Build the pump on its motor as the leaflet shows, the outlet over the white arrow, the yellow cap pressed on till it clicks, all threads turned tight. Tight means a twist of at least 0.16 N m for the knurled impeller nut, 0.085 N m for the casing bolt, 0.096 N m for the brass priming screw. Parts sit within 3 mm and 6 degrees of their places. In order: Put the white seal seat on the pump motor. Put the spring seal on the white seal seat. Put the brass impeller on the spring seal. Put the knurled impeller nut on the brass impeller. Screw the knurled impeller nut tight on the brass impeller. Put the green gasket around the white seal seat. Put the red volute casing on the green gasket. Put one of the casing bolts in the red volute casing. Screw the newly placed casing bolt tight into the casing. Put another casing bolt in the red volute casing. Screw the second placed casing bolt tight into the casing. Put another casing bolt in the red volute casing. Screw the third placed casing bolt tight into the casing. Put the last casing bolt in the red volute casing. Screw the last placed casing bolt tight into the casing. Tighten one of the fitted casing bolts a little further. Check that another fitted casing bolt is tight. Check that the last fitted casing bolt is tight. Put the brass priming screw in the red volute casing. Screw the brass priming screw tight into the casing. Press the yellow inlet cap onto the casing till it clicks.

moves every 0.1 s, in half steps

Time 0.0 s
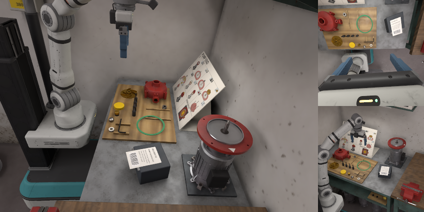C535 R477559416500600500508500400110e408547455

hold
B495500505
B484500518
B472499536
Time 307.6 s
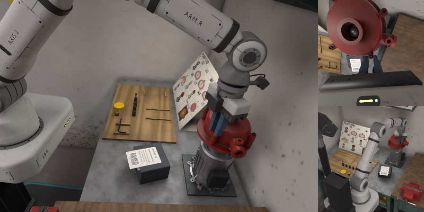C535 R550587353500600500536500407013e463499360

R500498500500500500500
hold
hold
R498478500
R495458507502496502506
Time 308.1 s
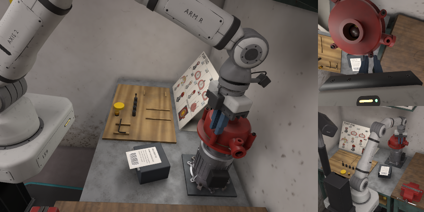C535 R550584353500600500536500407013e462499360

R479458537504486503500
R465474567506474503500
R456490583506468503500
R454506585507466503500
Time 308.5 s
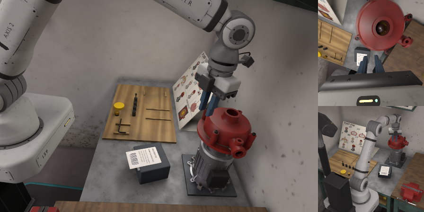C535 R542580367497600504553505415019e457494365

R454522583509466504500
R454530581509464504500
R456534581507464503500
R456538581508466501500
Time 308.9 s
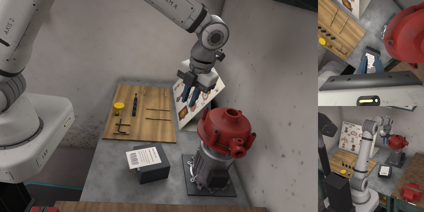C535 R532586385493599508573511433019e453492371

R457540579510466502500
R457540577512466502500
R457540579512466502500
R456542581510466500500
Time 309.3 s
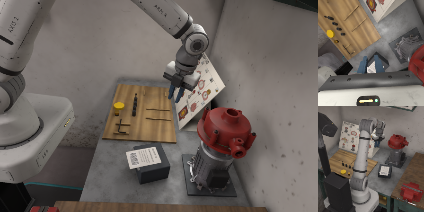C535 R523595402489598514588516455019e451491377

R457540579510466500500
R457540579512466500500
R457540579513466498500
R455540579513468498500
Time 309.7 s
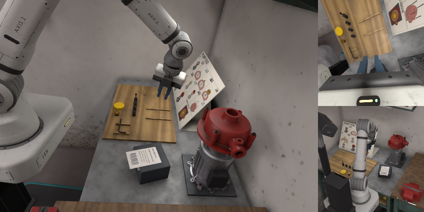C535 R514604420486597519596518481019e452493384

R455540579513468498500
R457540579513466498500
R457540579513466498500
R455540579513468496500
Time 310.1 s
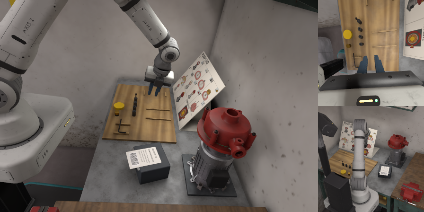C535 R504613437482596523598517507019e453496392

R457540579515468497500
R457538579515468497500
R457540579515468497500
R457540579515468495500
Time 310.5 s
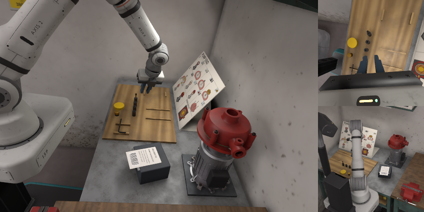C535 R494622454478593528594512532019e454500402

R457540579515468495500
R457540577515468495500
R458538573515470495500
R463534566513474494500
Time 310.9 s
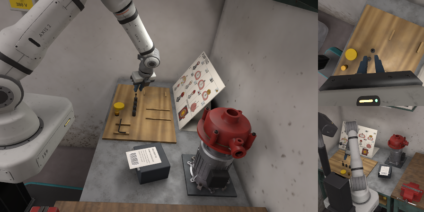C535 R485631471475591533584504554019e454506412

R475532544509482496500
R488530522505492497500
R497518507
R498506502502500500500
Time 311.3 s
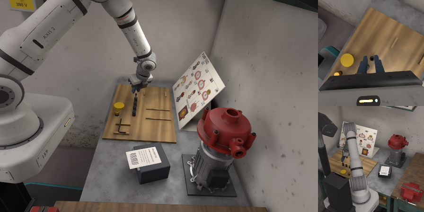C535 R483636476475591534581500559019e455511417

hold
hold
R502508500
R504518501
